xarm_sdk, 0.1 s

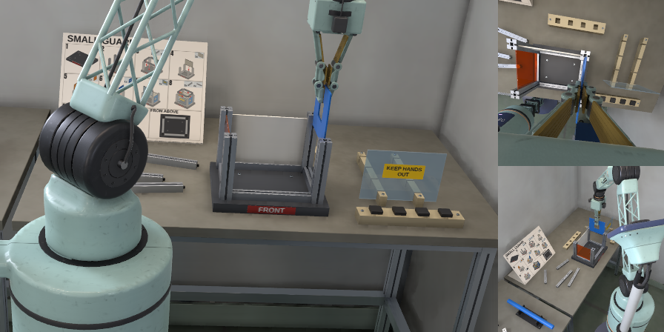R 528 -508 285, 0 0 -100, 0 -100 0, 3. Base. Camera -1125 -116 888, 89 -12 -44, -9 -99 9
arm.set_servo_cartesian([528.1, -508.1, 285.2, -179.8, 0.0, 0.1])
arm.set_gripper_position(12)
base.move(0.0, 0.0, 0.0)

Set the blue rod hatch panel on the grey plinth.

arm.set_servo_cartesian([528.1, -508.3, 246.3, -179.9, -0.1, 0.1])
arm.set_gripper_position(0)
base.move(0.0, 0.2, 0.0)
